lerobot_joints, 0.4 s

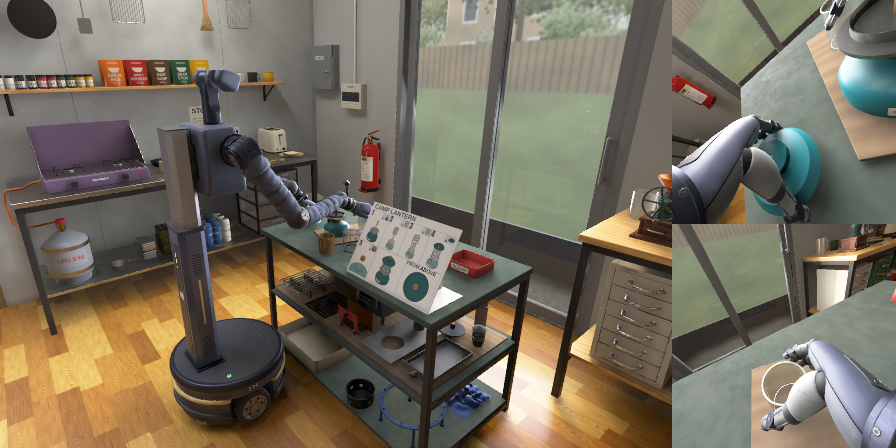R joints 29 14 -26 71 -4 -41 95, 721 -172 822, 53 50 -68, 69 -73 0, 92, tips 15 -7 124, 21 101 126, 4 100 125, -12 101 122, -28 100 105. L joints 49 25 -81 91 16 -70 76, 545 61 765, 0 0 -100, -100 -1 0, 96, tips 15 21 118, 21 -109 123, 4 -110 124, -12 -107 121, -28 -103 103. Torso joints 719. Base. Camera -606 -1650 1503, 57 74 -35, 79 -61 -1
{"right_j1.pos": 29.1, "right_j2.pos": 13.8, "right_j3.pos": -26.2, "right_j4.pos": 71.1, "right_j5.pos": -4.3, "right_j6.pos": -41.4, "right_j7.pos": 94.6, "right_grip.pos": 96, "right_thumb_x.pos": 14.9, "right_thumb_y.pos": -6.6, "right_thumb_z.pos": 124.1, "right_index_x.pos": 21.1, "right_index_y.pos": 100.7, "right_index_z.pos": 125.6, "right_middle_x.pos": 3.8, "right_middle_y.pos": 100.3, "right_middle_z.pos": 125.4, "right_ring_x.pos": -12.4, "right_ring_y.pos": 100.7, "right_ring_z.pos": 121.8, "right_little_x.pos": -27.7, "right_little_y.pos": 100.1, "right_little_z.pos": 104.6, "left_j1.pos": 48.7, "left_j2.pos": 25.0, "left_j3.pos": -81.4, "left_j4.pos": 91.2, "left_j5.pos": 16.3, "left_j6.pos": -69.5, "left_j7.pos": 76.5, "left_grip.pos": 100, "left_thumb_x.pos": 15.1, "left_thumb_y.pos": 20.9, "left_thumb_z.pos": 118.1, "left_index_x.pos": 21.1, "left_index_y.pos": -108.8, "left_index_z.pos": 122.9, "left_middle_x.pos": 3.8, "left_middle_y.pos": -109.9, "left_middle_z.pos": 123.7, "left_ring_x.pos": -11.8, "left_ring_y.pos": -106.6, "left_ring_z.pos": 121.4, "left_little_x.pos": -28.4, "left_little_y.pos": -102.7, "left_little_z.pos": 102.6, "t1.pos": 719.5, "forward.pos": 0.0, "left.pos": 0.0, "turn_left.pos": 0.0}

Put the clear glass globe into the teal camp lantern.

{"right_j1.pos": 29.1, "right_j2.pos": 13.4, "right_j3.pos": -26.1, "right_j4.pos": 70.3, "right_j5.pos": -4.9, "right_j6.pos": -40.7, "right_j7.pos": 94.9, "right_grip.pos": 87, "right_thumb_x.pos": 14.9, "right_thumb_y.pos": -1.1, "right_thumb_z.pos": 124.1, "right_index_x.pos": 21.1, "right_index_y.pos": 96.7, "right_index_z.pos": 125.6, "right_middle_x.pos": 3.8, "right_middle_y.pos": 95.8, "right_middle_z.pos": 125.4, "right_ring_x.pos": -12.5, "right_ring_y.pos": 96.6, "right_ring_z.pos": 121.8, "right_little_x.pos": -27.7, "right_little_y.pos": 96.6, "right_little_z.pos": 106.6, "left_j1.pos": 48.7, "left_j2.pos": 25.0, "left_j3.pos": -81.4, "left_j4.pos": 91.3, "left_j5.pos": 16.4, "left_j6.pos": -69.6, "left_j7.pos": 76.5, "left_grip.pos": 100, "left_thumb_x.pos": 13.7, "left_thumb_y.pos": 14.3, "left_thumb_z.pos": 120.1, "left_index_x.pos": 19.8, "left_index_y.pos": -106.9, "left_index_z.pos": 122.9, "left_middle_x.pos": 5.2, "left_middle_y.pos": -104.8, "left_middle_z.pos": 124.5, "left_ring_x.pos": -10.4, "left_ring_y.pos": -102.5, "left_ring_z.pos": 122.5, "left_little_x.pos": -28.4, "left_little_y.pos": -102.7, "left_little_z.pos": 102.6, "t1.pos": 719.5, "forward.pos": 0.0, "left.pos": 0.0, "turn_left.pos": 0.0}
